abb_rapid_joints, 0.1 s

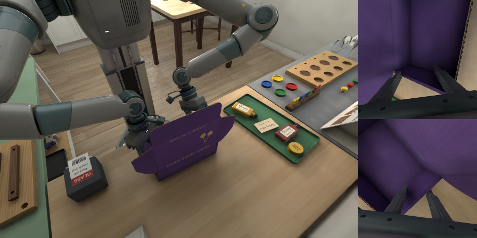R joints 74 33 -107 117 -128 75 -122, 514 -126 60, 22 0 -98, 57 -81 13, 55. L joints 75 27 -121 124 -158 83 -147, 530 115 62, 58 2 -81, -81 -11 -58, 96. Torso joints 817. Base. Camera 877 -192 674, -58 32 -75, 53 85 -5
T_ROB_R: MoveAbsJ [73.8,32.7,-107.1,117.2,-127.8,74.8,-121.9], vmax, fine, tool0;
T_ROB_R: g_MoveTo 55.3;
T_ROB_L: MoveAbsJ [75.1,27.0,-121.4,124.0,-158.2,83.2,-147.0], vmax, fine, tool0;
T_ROB_L: g_MoveTo 96.0;
Set_torso [816.8];
Set_base [0.0,0.0,0.0];

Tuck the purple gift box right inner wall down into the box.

T_ROB_R: MoveAbsJ [74.6,32.3,-109.2,119.4,-131.6,76.1,-124.0], vmax, fine, tool0;
T_ROB_R: g_MoveTo 95.3;
T_ROB_L: MoveAbsJ [75.2,27.4,-121.1,121.2,-153.7,78.4,-149.1], vmax, fine, tool0;
T_ROB_L: g_MoveTo 94.4;
Set_torso [815.6];
